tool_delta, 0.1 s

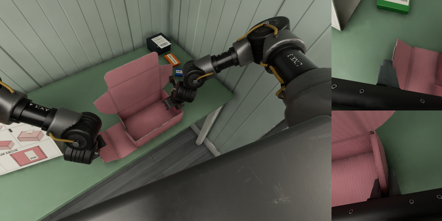R 22 659 454, -25 90 35, 82 0 58, 9. L -303 640 226, -27 89 37, 81 1 58, 0. Base. Head -20 58. Camera 686, 0 85 53, 100 0 0

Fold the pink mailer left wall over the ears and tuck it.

R497501511500503500498 L507531489500500500500 B500500500 E501500
